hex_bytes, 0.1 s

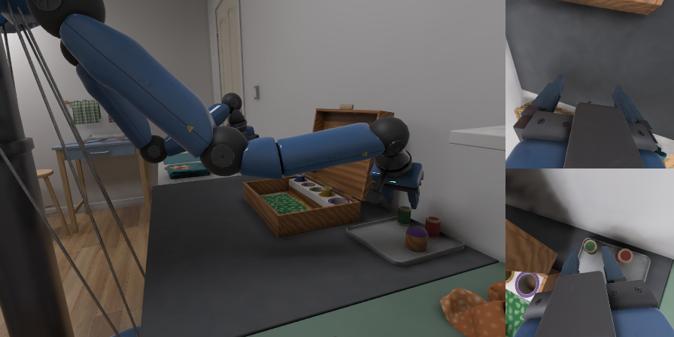R 355 253 655, 43 77 47, 74 0 -68, 45. L -25 227 1074, 23 97 7, -93 24 -29, 94. Base. Camera 332, -1 24 97, 100 4 0

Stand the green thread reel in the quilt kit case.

7FF80481A800800800859800800800800800800000800800800
